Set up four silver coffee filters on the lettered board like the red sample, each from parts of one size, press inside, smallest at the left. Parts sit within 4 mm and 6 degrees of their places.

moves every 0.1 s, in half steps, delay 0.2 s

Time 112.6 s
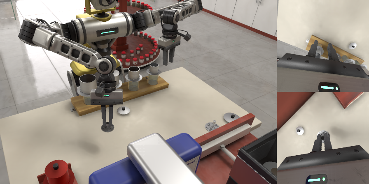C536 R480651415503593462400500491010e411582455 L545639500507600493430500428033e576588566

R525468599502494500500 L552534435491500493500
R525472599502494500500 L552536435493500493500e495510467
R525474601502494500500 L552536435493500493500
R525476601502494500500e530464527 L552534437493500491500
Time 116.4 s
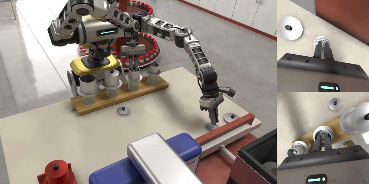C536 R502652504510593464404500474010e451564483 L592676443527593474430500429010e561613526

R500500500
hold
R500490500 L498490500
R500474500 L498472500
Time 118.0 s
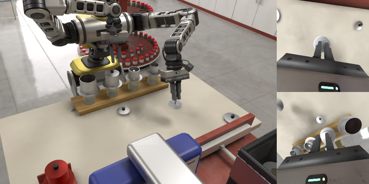C536 R478629480507597477404501473017e408567465 L542651453512593464406500467010e566592538

R433514433509500505500e420548484 L395464522500528500500
R436516432510500503500e423548490 L395466522500528500500
R434518431510500503500e428548497 L395466522500528500500
R433520433510502503500e433548502 L393470524502528502500
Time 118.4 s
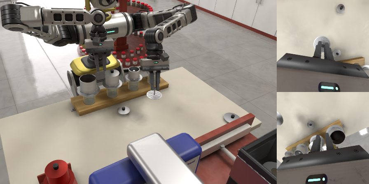C536 R462632464505599486404501473017e390578461 L516642459504593463400501490010e561587535

R435522435510502503500 L393472524500528502500
R435522433510500503500 L393472522500528500500
R437522436510500503500 L393474524500530500500
R440522440508500503500 L393476524500530500500
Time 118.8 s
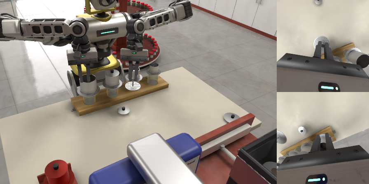C536 R447637449502600494404501473017e376589462 L492635464496593463401500512010e553582529

R449518448508500503500 L393480524500528502500
R460514457506500503500e483512507 L391482524500528502500e442484471
R474510472504500503500 L393490524500528500500e437486472
R488504488 L399498523500528500500e439494473
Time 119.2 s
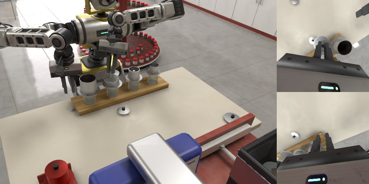C536 R437641438500600500404500473017e370595464 L468631470488593464406500534010e541579523

L416508520500524502500
L435516516500518502500
L458516510500510500500
L483508504500504500500
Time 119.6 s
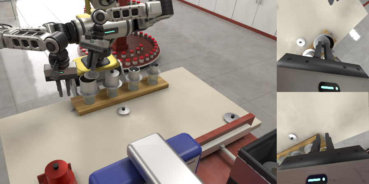C536 R436641438500600500404500473017e369595464 L452633473482593467412500547010e529579517

hold
hold
hold
L500508500
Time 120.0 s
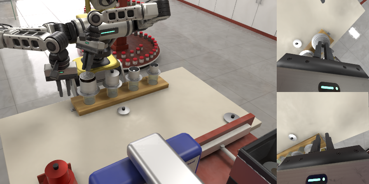C536 R436641438500600500404500473017e369595464 L450634474481593467413500549010e528579517

L502518500
L502526500
L500528500
L500532500
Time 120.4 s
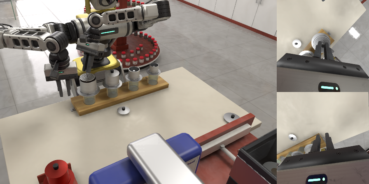C536 R436641438500600500404500473017e369595464 L450638474482593467413500549010e528580516

L500538500
L500540500
L500536500
L500526500
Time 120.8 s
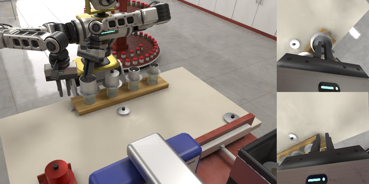C536 R436641438500600500404500473017e369595464 L450646474482593467413500549010e528583514

L500514500
hold
hold
L500500500
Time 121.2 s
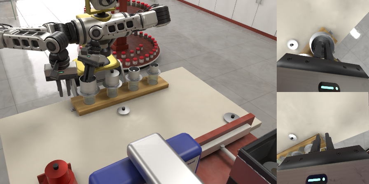C536 R436641438500600500404500473017e369595464 L450649474482593467413500549010e528585514

hold
L500500500500500500511
hold
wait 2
L500496500
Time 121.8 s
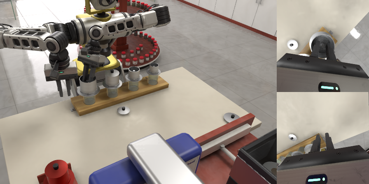C536 R436641438500600500404500473017e369595464 L450649474482593467413500549021e528585514

L500482500
L502462500
L502440500
L502426498502496500500
L515436496504484499500
